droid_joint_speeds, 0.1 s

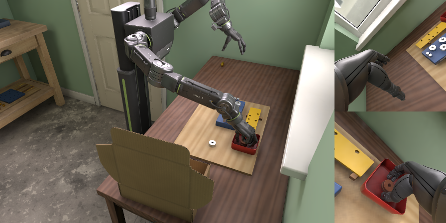R joints 89 43 -109 50 98 -38 7, 698 -388 29, 0 0 -100, 100 1 0, 37, tips 12 14 104, 20 64 106, 5 64 105, -8 34 55, -18 33 50. L joints 131 21 -113 104 88 -68 83, 517 16 245, 0 0 -100, -100 0 0, 81, tips 13 10 103, 18 -89 104, 3 -90 105, -11 -90 102, -24 -88 86. Torso joints 649. Base. Camera 771 -1215 770, -37 71 -60, 90 44 -3

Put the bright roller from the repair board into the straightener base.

[0.13, 0.05, 0.00, 0.10, -0.04, -0.11, 0.05, 0.48, -0.001, -0.014, 0.000, -0.002, 0.017, 0.000, 0.000, 0.015, 0.000, 0.000, 0.000, 0.000, 0.000, 0.000, 0.000, 0.00, 0.00, 0.00, 0.00, 0.00, 0.00, 0.00, 0.00, 0.000, 0.000, 0.000, 0.000, 0.000, 0.000, 0.000, 0.000, 0.000, 0.000, 0.000, 0.000, 0.000, 0.000, 0.000, 0.000, 0.000, 0.000, 0.00]
